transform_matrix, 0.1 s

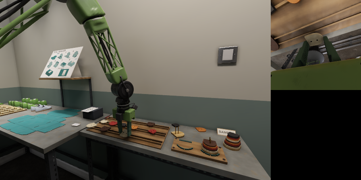R 754 51 40, 5 3 -100, 40 -92 -1, 46. Base. Camera 460 -479 357, 56 81 -14, 82 -57 -2
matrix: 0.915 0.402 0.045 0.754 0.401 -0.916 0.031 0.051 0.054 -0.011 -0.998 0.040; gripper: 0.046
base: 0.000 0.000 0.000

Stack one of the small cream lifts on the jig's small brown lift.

matrix: 0.984 0.175 0.012 0.793 0.174 -0.982 0.073 0.003 0.025 -0.070 -0.997 0.050; gripper: 0.038
